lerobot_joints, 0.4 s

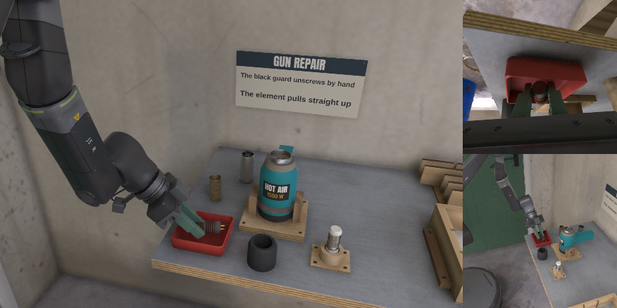R joints 22 62 99 -85 37 149, 504 -332 27, -4 -63 -77, 100 -5 0, 23. Torso joints 471. Camera -99 -324 539, 87 -11 -49, -12 -99 1
{"j1.pos": 22.1, "j2.pos": 62.2, "j3.pos": 98.7, "j4.pos": -84.6, "j5.pos": 37.1, "j6.pos": 149.1, "grip.pos": 20, "t1.pos": 471.3}

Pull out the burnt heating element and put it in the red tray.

{"j1.pos": 22.3, "j2.pos": 63.0, "j3.pos": 98.5, "j4.pos": -85.3, "j5.pos": 36.9, "j6.pos": 149.9, "grip.pos": 30, "t1.pos": 471.3}
